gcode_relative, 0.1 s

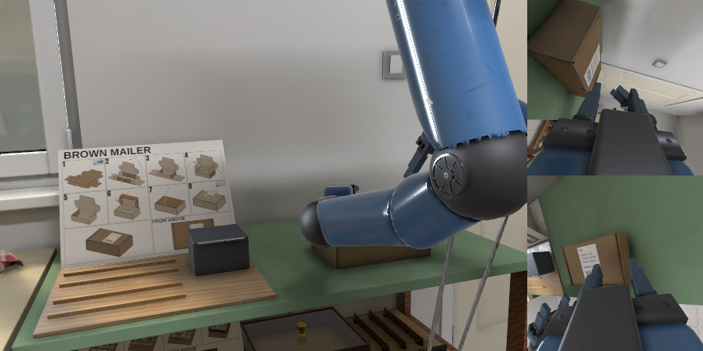R 487 -127 170, 38 31 -87, -1 -94 -34, 50. L 396 99 152, 77 -63 -9, 11 0 99, 50. Base. Camera -428 517 376, 95 -27 -17, -28 -96 -4

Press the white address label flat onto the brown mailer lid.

M2
